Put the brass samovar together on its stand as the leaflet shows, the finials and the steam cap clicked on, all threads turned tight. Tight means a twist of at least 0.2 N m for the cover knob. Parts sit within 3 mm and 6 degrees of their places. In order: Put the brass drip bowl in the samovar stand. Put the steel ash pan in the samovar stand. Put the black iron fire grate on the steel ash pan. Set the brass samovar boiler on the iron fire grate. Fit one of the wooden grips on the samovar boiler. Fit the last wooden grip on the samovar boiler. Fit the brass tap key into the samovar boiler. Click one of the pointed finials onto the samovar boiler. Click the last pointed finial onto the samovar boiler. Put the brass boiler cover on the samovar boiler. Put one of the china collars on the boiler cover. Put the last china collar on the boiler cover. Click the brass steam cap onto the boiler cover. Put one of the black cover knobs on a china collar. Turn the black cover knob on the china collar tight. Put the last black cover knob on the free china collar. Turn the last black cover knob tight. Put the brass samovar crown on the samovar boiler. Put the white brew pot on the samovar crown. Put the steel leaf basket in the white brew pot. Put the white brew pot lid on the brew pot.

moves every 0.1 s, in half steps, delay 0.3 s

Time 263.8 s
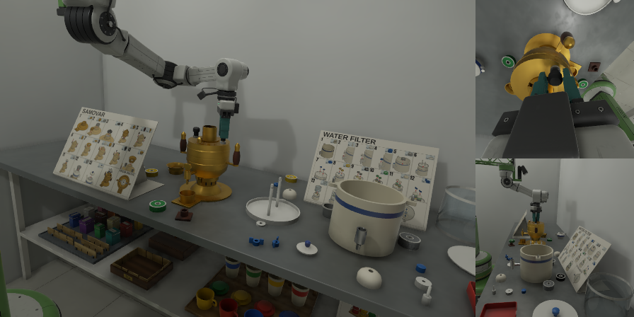C516 R493557517500600500526500403032e430508568

R500500500500390500500e500500500
R500498500500398500500e499494503
R500498500502434499500
R500500500500474500500
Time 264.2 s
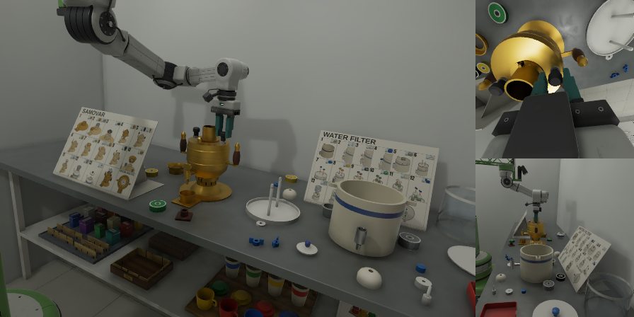C516 R493557517500600500588500453032e430509568

hold
R500500500500500500494
hold
hold
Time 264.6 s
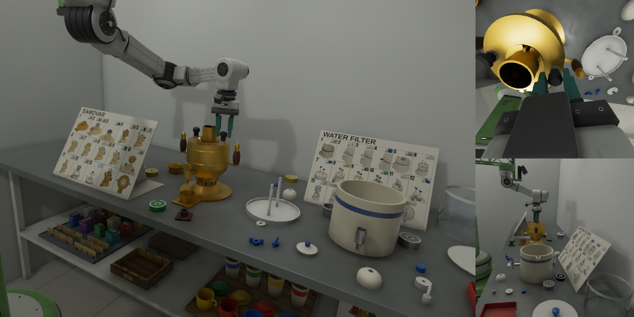C516 R493557517500600500600500491032e430509568

hold
R500498500
R500498500500500500494
hold
hold
